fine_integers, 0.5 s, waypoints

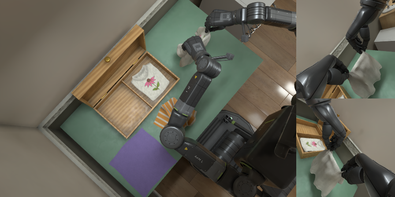R 557 -235 1011, 17 11 -98, 83 52 20, 0, tips 15 43 124, 23 56 127, 6 44 124, -13 47 121, -27 49 109. L 558 -118 1013, 18 -11 -98, -83 52 -21, 0, tips 14 -45 123, 18 -58 126, 4 -46 123, -13 -48 122, -28 -50 109. Base. Camera 444 323 2115, 10 -12 -99, -75 -66 0
55745,-23464,101096,14720,26528,2741,0,1522,4280,12371,2266,5599,12705,550,4352,12404,-1279,4680,12116,-2717,4941,10949,55767,-11829,101310,-14676,26464,-2793,0,1391,-4532,12330,1829,-5772,12569,444,-4605,12290,-1272,-4758,12167,-2798,-4965,10913,0,0,0

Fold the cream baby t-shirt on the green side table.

55723,-23432,101130,14727,26528,2738,0,1944,7615,10499,1905,3204,11614,490,3688,12010,-1279,4673,12117,-2710,4937,10949,55770,-11823,101301,-14677,26462,-2793,0,1952,-7792,10393,1992,-3568,11641,465,-4045,11916,-1271,-4785,12166,-2789,-4961,10913,4,2,2
